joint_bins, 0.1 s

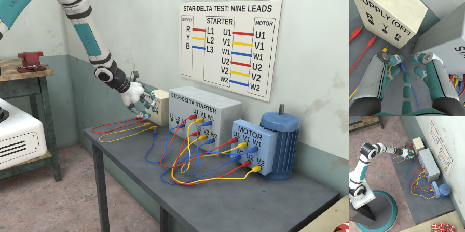R joints -23 43 106 76 -24 61, 699 162 104, 66 -15 -73, -43 -88 -21, 37, tips 0 -27 147, 25 -8 146, 15 21 146, -15 21 147, -25 -8 147. Torso joints 718. Base. Camera -56 -674 493, 69 63 -35, 68 -74 0

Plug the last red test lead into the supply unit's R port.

122 133 118 144 125 116 60 128 128 128 128 128 128 128 128 128 128 128 128 128 128 128 128 128 128 128
